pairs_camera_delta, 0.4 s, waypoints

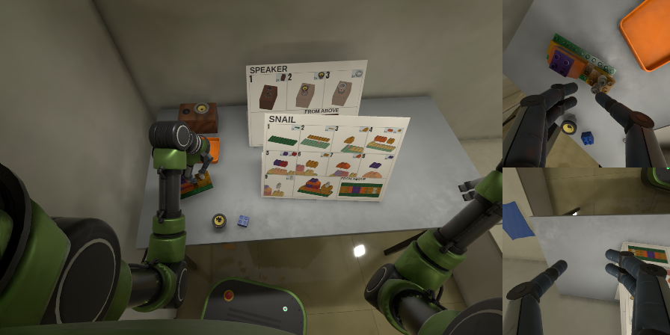R 572 56 604, 15 31 94, -98 19 10, 56, tips 0 -37 146, 12 36 147, -12 36 146. L -175 20 802, -13 60 79, 67 -53 51, 26, tips 0 22 146, 12 -21 147, -12 -21 147. Base. Head 12 59. Camera 1560, 0 -51 -86

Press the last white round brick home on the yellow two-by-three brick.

R: position x=+0 y=+0 z=+0 rotation rx=-0.3 ry=-0.2 rz=-0.3 grip=+1 thumb thumb_x=+0 thumb_y=+0 thumb_z=+0 index index_x=+0 index_y=+0 index_z=+0 middle middle_x=+0 middle_y=+1 middle_z=+0 | L: position x=-6 y=+5 z=+3 rotation rx=-1.9 ry=-0.4 rz=+0.1 grip=+1 thumb thumb_x=+0 thumb_y=+0 thumb_z=+0 index index_x=+0 index_y=+0 index_z=+0 middle middle_x=+0 middle_y=+1 middle_z=+0 | base forward=-1 left=+0 turn_left=+0.0 | head pan=-0.1 tilt=+0.0
